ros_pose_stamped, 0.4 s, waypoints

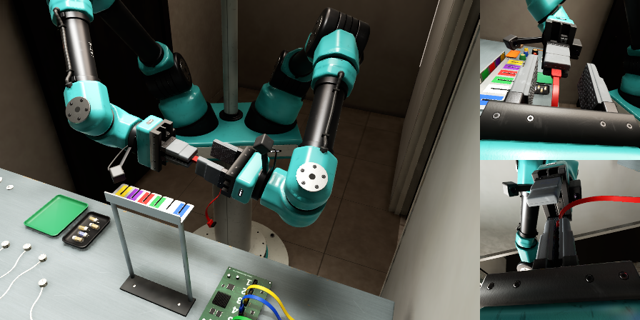R 612 -102 303, 45 88 -13, -5 -12 -99, 4. L 632 -57 312, -44 -87 22, -89 45 0, 53. Camera 1226 -31 744, -80 4 -59, 5 100 0
right_pose: {position: {x: 0.6115, y: -0.1019, z: 0.3027}, orientation: {x: -0.731, y: 0.175, z: -0.157, w: 0.641}}
right_gripper: {position: 0.0039}
left_pose: {position: {x: 0.6321, y: -0.0568, z: 0.3116}, orientation: {x: 0.325, y: -0.532, z: 0.411, w: 0.665}}
left_gripper: {position: 0.0525}

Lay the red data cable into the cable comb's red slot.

right_pose: {position: {x: 0.6079, y: -0.1187, z: 0.2994}, orientation: {x: -0.824, y: 0.196, z: -0.126, w: 0.517}}
right_gripper: {position: 0.0004}
left_pose: {position: {x: 0.6464, y: -0.0076, z: 0.3202}, orientation: {x: 0.325, y: -0.531, z: 0.411, w: 0.666}}
left_gripper: {position: 0.0935}
